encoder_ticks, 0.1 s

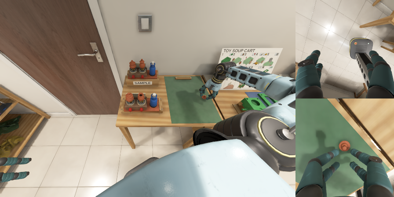R joints 99 102 -117 88 -91 72 -31, 313 -607 53, 0 0 -100, -96 -30 0, 26, tips 18 -21 131, 19 21 131, -19 21 131, -19 -21 131. L joints 145 99 -122 139 -77 111 -45, 292 329 259, 0 0 -100, 0 -100 0, 112, tips 19 66 131, 19 -66 131, -19 -66 131, -19 66 131. Torso joints 703. Base. Head -28 53. Camera 117 -36 593, 53 -29 -80, -47 -88 0
3177,3212,713,3045,1008,2863,1694,26,18,-21,131,19,21,131,-19,21,131,-19,-21,131,3701,3171,665,3632,1178,3307,1539,112,19,66,131,19,-66,131,-19,-66,131,-19,66,131,703,0,0,2048,1728,2647

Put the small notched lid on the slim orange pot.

3169,3199,696,3032,1018,2839,1692,26,18,-21,131,19,22,131,-19,21,131,-19,-21,131,3701,3171,665,3632,1178,3307,1539,112,19,66,131,19,-66,131,-19,-66,131,-19,66,131,702,0,0,2048,1728,2647
